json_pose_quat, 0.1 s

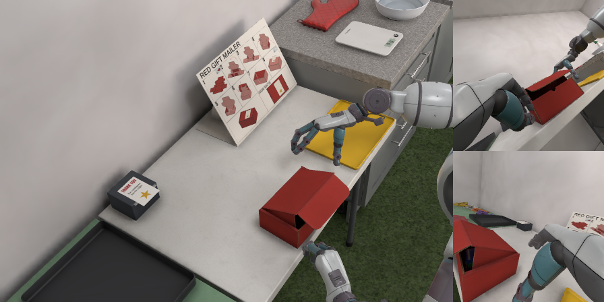R 586 -186 99, 11 51 -85, 82 43 37, 119, tips 21 -14 152, 30 125 155, 6 130 155. L 415 141 65, 71 -41 -57, -50 29 -82, 6, tips 21 -45 153, 30 -71 154, 6 -71 155. Base. Camera 22 942 1338, 46 -56 -69, -81 -58 -8
{"right": {"position": [0.586, -0.186, 0.099], "rotation": [0.078, -0.463, -0.843, -0.261], "gripper": 0.119, "thumb": [0.021, -0.014, 0.152], "index": [0.030, 0.125, 0.155], "middle": [0.006, 0.130, 0.155]}, "left": {"position": [0.415, 0.141, 0.065], "rotation": [0.231, -0.442, 0.769, -0.399], "gripper": 0.006, "thumb": [0.021, -0.045, 0.153], "index": [0.030, -0.071, 0.154], "middle": [0.006, -0.071, 0.155]}, "base": [0.000, 0.000, 0.000]}

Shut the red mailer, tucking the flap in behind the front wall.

{"right": {"position": [0.575, -0.181, 0.091], "rotation": [0.131, -0.520, -0.797, -0.276], "thumb": [0.021, -0.014, 0.151], "index": [0.030, 0.129, 0.153]}, "left": {"thumb": [0.021, -0.045, 0.154], "index": [0.030, -0.071, 0.155], "middle": [0.006, -0.070, 0.154]}}
